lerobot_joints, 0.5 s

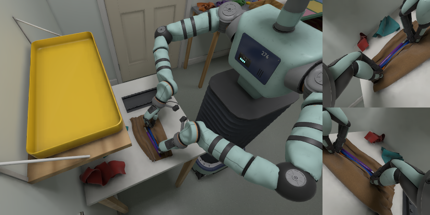R joints 73 40 -82 98 53 -70 110, 535 -38 26, -1 17 -98, 100 6 0, 0, tips 13 36 105, 18 43 106, 3 39 106. L joints 69 48 -80 103 51 -66 106, 531 93 23, -1 -17 -99, -100 5 0, 0, tips 13 -32 106, 19 -41 105, 4 -40 106. Torso joints 227. Base. Camera 673 336 709, -26 -53 -80, -91 40 3
{"right_j1.pos": 73.1, "right_j2.pos": 39.7, "right_j3.pos": -81.6, "right_j4.pos": 97.8, "right_j5.pos": 52.7, "right_j6.pos": -69.6, "right_j7.pos": 109.6, "right_grip.pos": 0, "right_thumb_x.pos": 12.6, "right_thumb_y.pos": 35.7, "right_thumb_z.pos": 105.1, "right_index_x.pos": 17.9, "right_index_y.pos": 42.7, "right_index_z.pos": 105.6, "right_middle_x.pos": 3.3, "right_middle_y.pos": 39.3, "right_middle_z.pos": 106.0, "left_j1.pos": 69.3, "left_j2.pos": 48.2, "left_j3.pos": -80.1, "left_j4.pos": 102.8, "left_j5.pos": 50.8, "left_j6.pos": -66.1, "left_j7.pos": 106.2, "left_grip.pos": 0, "left_thumb_x.pos": 12.5, "left_thumb_y.pos": -31.6, "left_thumb_z.pos": 105.6, "left_index_x.pos": 18.6, "left_index_y.pos": -40.7, "left_index_z.pos": 105.1, "left_middle_x.pos": 3.6, "left_middle_y.pos": -39.7, "left_middle_z.pos": 106.3, "t1.pos": 227.2, "forward.pos": 0.0, "left.pos": 0.0, "turn_left.pos": 0.0}

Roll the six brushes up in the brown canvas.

{"right_j1.pos": 73.1, "right_j2.pos": 39.7, "right_j3.pos": -81.6, "right_j4.pos": 97.8, "right_j5.pos": 52.7, "right_j6.pos": -69.6, "right_j7.pos": 109.6, "right_grip.pos": 0, "right_thumb_x.pos": 13.6, "right_thumb_y.pos": 48.5, "right_thumb_z.pos": 99.8, "right_index_x.pos": 17.1, "right_index_y.pos": 33.6, "right_index_z.pos": 102.0, "right_middle_x.pos": 3.5, "right_middle_y.pos": 34.1, "right_middle_z.pos": 103.2, "left_j1.pos": 69.3, "left_j2.pos": 48.2, "left_j3.pos": -80.1, "left_j4.pos": 102.7, "left_j5.pos": 50.8, "left_j6.pos": -66.1, "left_j7.pos": 106.3, "left_grip.pos": 1, "left_thumb_x.pos": 14.5, "left_thumb_y.pos": -48.5, "left_thumb_z.pos": 99.1, "left_index_x.pos": 16.5, "left_index_y.pos": -30.7, "left_index_z.pos": 100.7, "left_middle_x.pos": 4.2, "left_middle_y.pos": -33.9, "left_middle_z.pos": 102.9, "t1.pos": 227.2, "forward.pos": 0.0, "left.pos": 0.0, "turn_left.pos": 0.0}
